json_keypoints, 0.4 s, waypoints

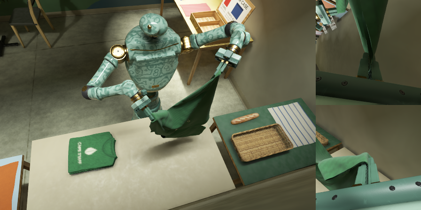R 520 -139 1399, 82 44 -37, 57 -70 43, 3. L 486 182 1646, 58 -70 -42, 80 58 13, 3. Base. Camera 945 -298 2293, -47 20 -86, 27 96 8
{"right": {"points": [421.4, -192.1, 1443.1, 513.1, -131.3, 1393.9, 526.1, -147.1, 1403.7]}, "left": {"points": [416.7, 265.9, 1696.1, 495.0, 188.3, 1647.3, 476.8, 175.0, 1644.4]}, "base": [0.0, 0.0, 0.000]}

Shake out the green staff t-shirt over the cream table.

{"right": {"points": [417.2, -200.9, 1535.3, 507.3, -152.3, 1471.7, 521.0, -164.6, 1485.9]}, "left": {"points": [418.9, 307.4, 1656.9, 496.4, 229.5, 1607.3, 477.9, 216.3, 1604.4]}, "base": [0.1, 0.5, 0.000]}
